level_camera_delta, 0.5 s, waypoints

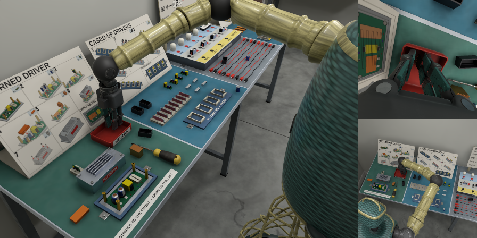R -234 689 837, 0 100 -1, 87 -1 -48, 20. Base. Camera 726, 2 62 78, 100 -3 0

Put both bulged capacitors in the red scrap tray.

R516450425500501500512
